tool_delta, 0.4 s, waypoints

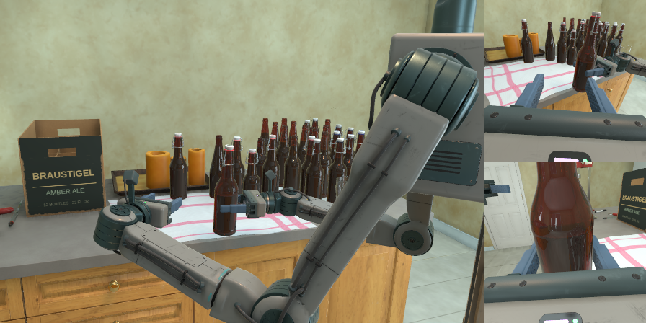R -48 427 1148, -98 -3 -21, -21 -2 98, 67. L -179 344 938, 28 7 96, 96 3 -28, 62. Camera 577, 1 25 97, 100 -3 0

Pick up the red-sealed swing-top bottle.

R486448584530498502490 L517507560493508490500
